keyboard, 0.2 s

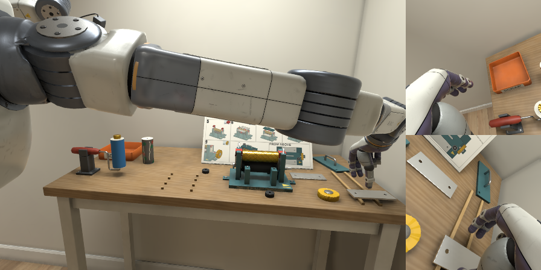R 455 275 626, 18 98 -1, 17 -2 99, 54, tips 15 13 124, 23 82 126, 6 81 125, -10 40 66, -21 39 60. L -375 29 759, 0 100 0, 16 0 -99, 96, tips 15 12 123, 21 -106 124, 4 -106 125, -13 -107 122, -28 -104 102. Base. Camera 335, 0 24 97, 100 -1 0

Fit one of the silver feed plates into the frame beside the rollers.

R> d7 f12 s3 q3 x1
